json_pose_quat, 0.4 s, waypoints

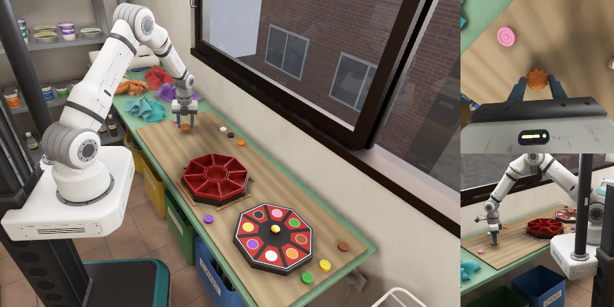R 353 480 869, 0 0 -100, 100 -6 0, 48. Base. Camera 397 -691 1601, 12 79 -61, 99 -10 6
{"arm": {"position": [0.353, 0.480, 0.869], "rotation": [0.001, 0.726, 0.687, 0.001], "gripper": 0.048}, "base": [0.000, 0.000, 0.000]}

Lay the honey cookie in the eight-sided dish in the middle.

{"arm": {"position": [0.386, 0.387, 0.916], "rotation": [-0.002, 0.749, 0.662, -0.002], "gripper": 0.046}}
